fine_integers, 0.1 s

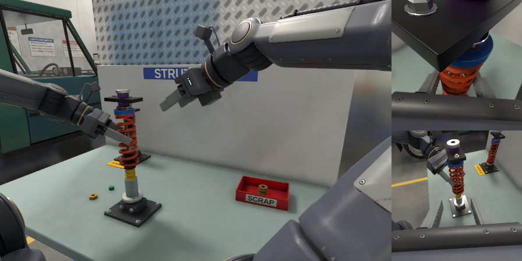R 402 24 370, 26 81 -53, 95 -31 0, 52. L 465 208 252, 43 -73 -53, -86 -51 0, 57. Base. Camera -92 -199 455, 91 32 -27, 33 -95 -1
40244,2416,37040,-18895,-13727,-10511,5180,46471,20832,25199,20773,-11889,11517,5719,0,0,0

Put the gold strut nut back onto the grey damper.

40223,2404,37051,-18891,-13727,-10513,5180,46439,20941,24338,20748,-11862,11555,4718,-2,-3,-1
